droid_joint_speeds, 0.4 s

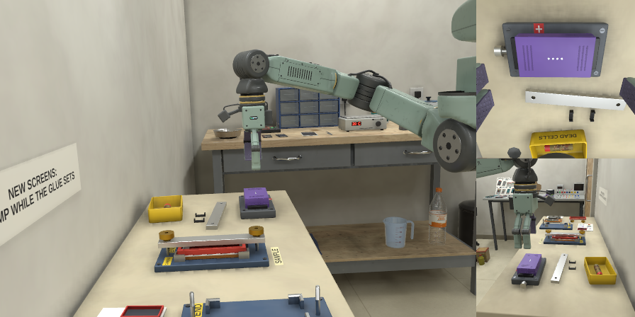R joints 71 105 -75 101 108 -101 -153, 680 -143 117, 0 0 -100, -13 99 0, 120. Torso joints 609. Base. Camera 596 900 314, 12 -98 -17, -99 -11 -4

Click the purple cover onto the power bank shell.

done
